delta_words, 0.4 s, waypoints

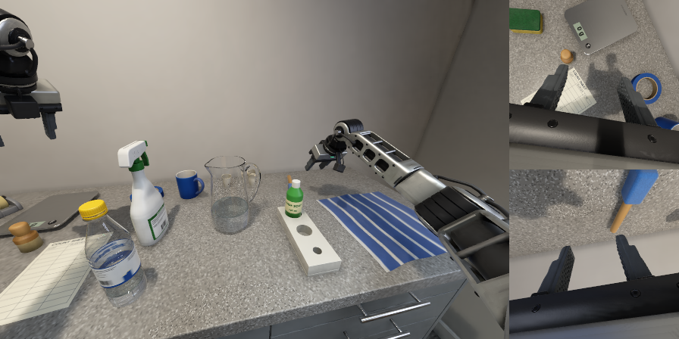R 240 254 626, -16 79 59, -97 0 -26, 54. L -496 77 367, -50 83 25, 44 0 90, 64. Base. Head -21 23. Camera 667, 0 39 92, 100 0 0

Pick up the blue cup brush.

R right 1 up 1 near 1 tipaway 0 L right 1 up 1 near 1 tipaway 0 B499500550
